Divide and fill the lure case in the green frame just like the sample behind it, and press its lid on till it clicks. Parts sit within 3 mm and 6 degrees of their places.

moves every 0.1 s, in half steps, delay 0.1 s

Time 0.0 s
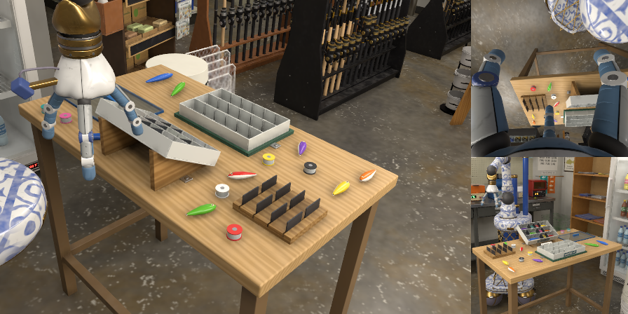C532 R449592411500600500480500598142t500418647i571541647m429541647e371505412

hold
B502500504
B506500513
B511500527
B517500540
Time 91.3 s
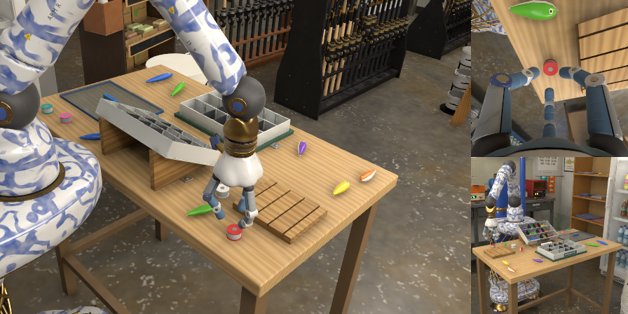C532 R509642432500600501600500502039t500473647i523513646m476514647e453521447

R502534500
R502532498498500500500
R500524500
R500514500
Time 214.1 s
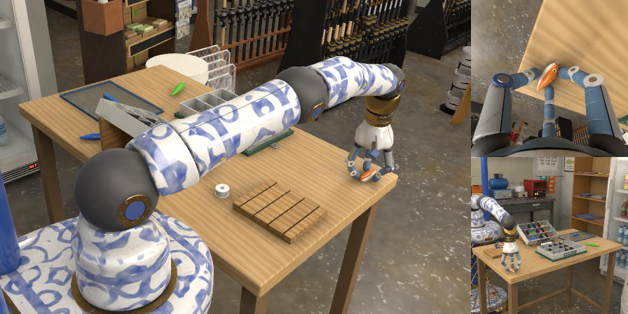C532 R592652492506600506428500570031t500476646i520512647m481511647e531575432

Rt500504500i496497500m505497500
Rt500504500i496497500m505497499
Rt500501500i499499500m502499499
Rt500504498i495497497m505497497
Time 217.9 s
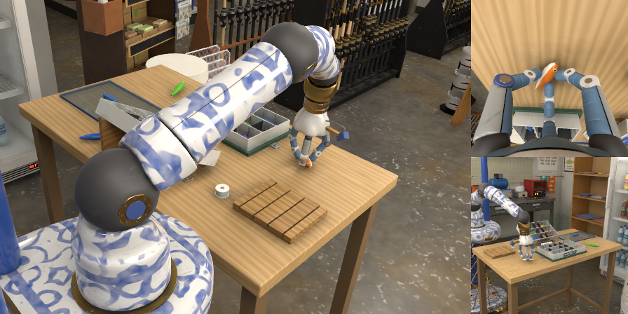C532 R554651504498600509404500472024t500476646i516510646m485508646e525557431

R500500498
Rt500496500i507503501
Rt500501500
Rm499501500
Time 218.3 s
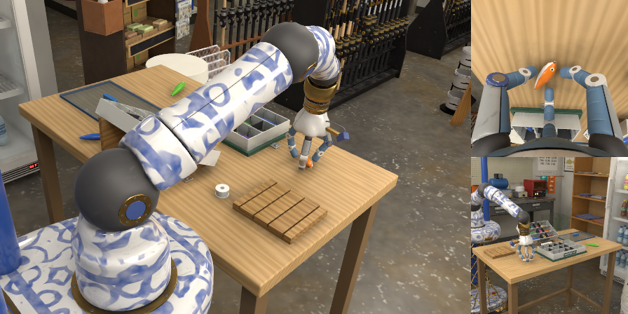C532 R554651504498600509404500472042t500470646i525514647m475514647e525556431

hold
R500496500
R500492500
R500486500
R500480500
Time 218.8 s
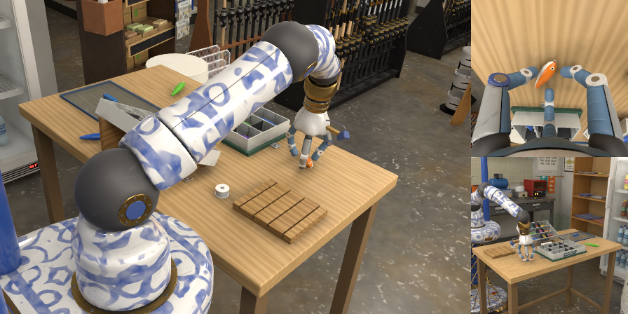C532 R554649504498600509404500472042t500471646i525514647m475514647e525556431

R500474500
R500470500
R500474500
R500486500
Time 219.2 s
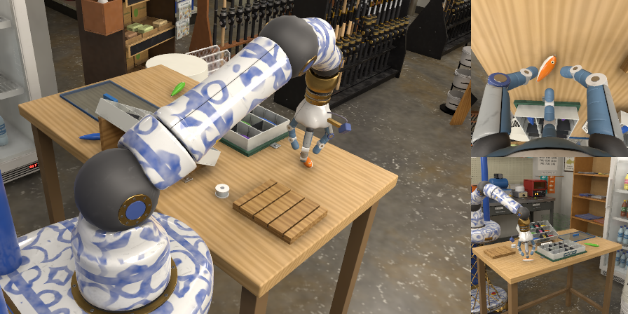C532 R554644504498600509404500472042t500471646i525514647m475514647e524553430

hold
R500500500
hold
B500504500
B500514500
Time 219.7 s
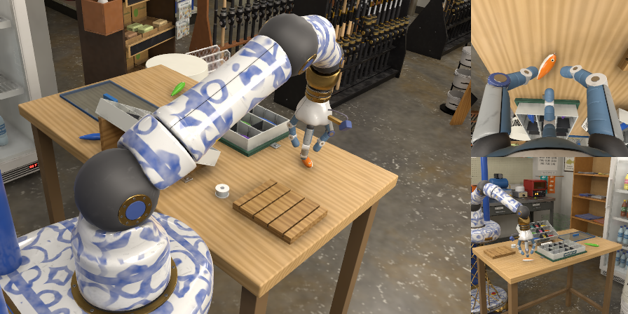C532 R554644505497600509404500472042t500471646i525514647m475514647e523553430

B500526500
B500533500
B500532500
B500523500
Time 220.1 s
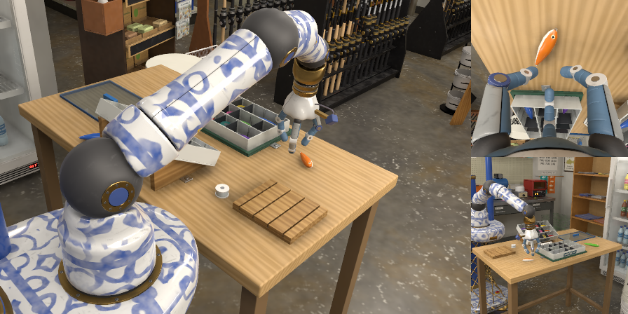C532 R544644514498600509404500472042t500471646i525514647m475514647e515553438

hold
hold
hold
hold
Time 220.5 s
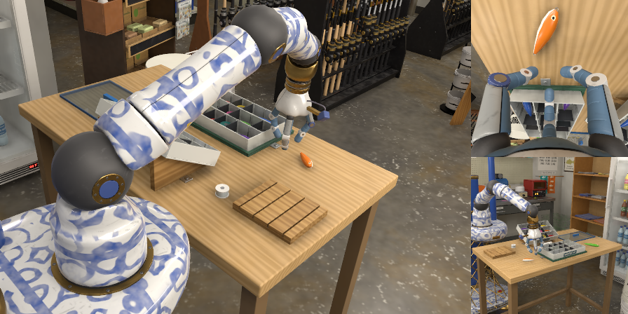C532 R544644514498600509404500472042t500471646i525514647m475514647e513553440

hold
hold
Rt500503500i497498500m502499500
Rt500506502i495497500m506497500
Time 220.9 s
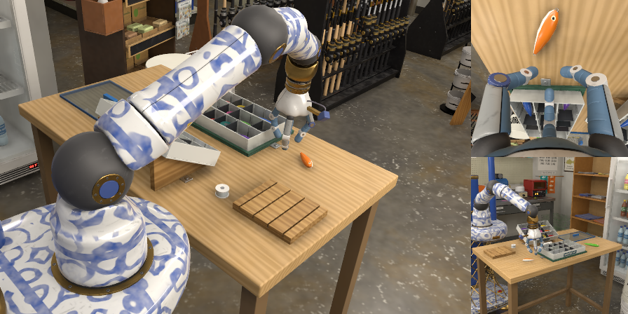C532 R544644515498600509404500472041t500471646i525514647m475514647e513553440

Rt500512498
Rt500519492
Rt500519491
Rt500517489
